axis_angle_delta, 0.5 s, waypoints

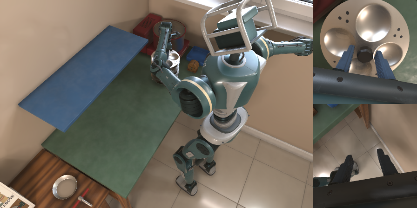R 226 -443 98, 35 -4 -94, -13 -99 -1, 51. L 516 -102 210, -2 0 -100, -88 48 1, 44. Base. Camera -276 743 1242, 43 -41 -80, -70 -72 0

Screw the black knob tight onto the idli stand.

right position: 0.0 0.0 0.0
left position: 0.0 0.0 0.1; rotation: 0.01 -0.01 1.00 19.1; gripper: 2.8
base: 0.0 0.0 0.0
